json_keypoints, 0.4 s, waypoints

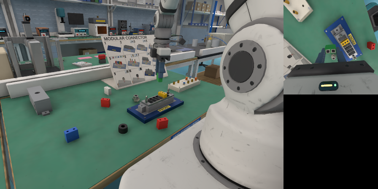R 488 -245 132, 0 0 -100, -86 50 0, 35. Base. Camera 26 275 346, 67 -61 -42, -66 -75 4
{"arm": {"points": [487.9, -245.0, 251.8, 511.9, -259.3, 132.0, 464.5, -231.7, 131.7]}, "base": [0.0, 0.0, 0.000]}

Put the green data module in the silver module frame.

{"arm": {"points": [443.8, -205.6, 245.4, 453.8, -206.6, 125.4, 433.9, -204.4, 125.4]}, "base": [-0.1, 0.0, 0.000]}
